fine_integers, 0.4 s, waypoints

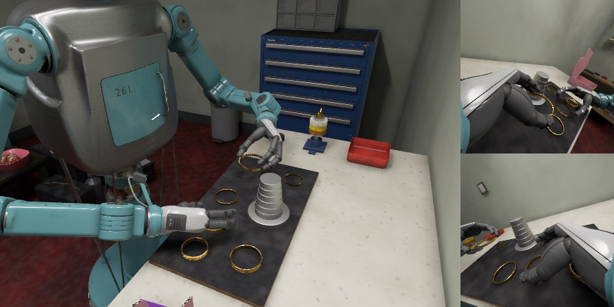R 459 -92 53, 1 90 -43, 99 4 11, 78, tips 15 0 124, 21 93 126, 4 93 125. L 458 84 105, -17 -89 -43, -97 22 -6, 66, tips 16 -6 124, 21 -83 126, 4 -91 126. Base. Camera 814 -545 541, -48 71 -50, 83 55 -2
45938,-9198,5252,-14593,-16349,-10388,7765,1507,42,12428,2107,9295,12557,415,9319,12529,45802,8376,10452,13033,-16995,8935,6575,1582,-628,12422,2135,-8277,12556,358,-9128,12565,0,0,0

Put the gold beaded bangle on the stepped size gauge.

45940,-9199,5255,-14590,-16348,-10389,7794,1532,71,12423,2106,9302,12554,413,9342,12530,52105,3347,14700,13189,-16785,8508,5083,1525,-1084,12422,2143,-8332,12555,390,-8577,12555,-9,6,0
